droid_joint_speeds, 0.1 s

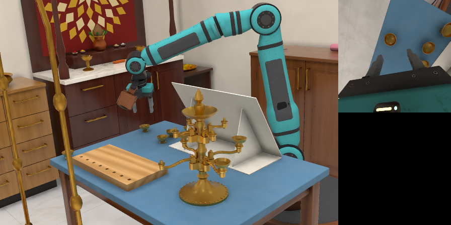R joints 22 4 107 -12 71 -79, 612 -273 118, -9 -17 -98, -87 49 0, 66. Base. Camera 1002 1486 642, -27 -92 -29, -95 30 -7

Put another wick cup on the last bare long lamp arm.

[0.06, 0.06, 0.05, -0.01, -0.12, -0.04, 0.40, 0.000, 0.000, 0.00]
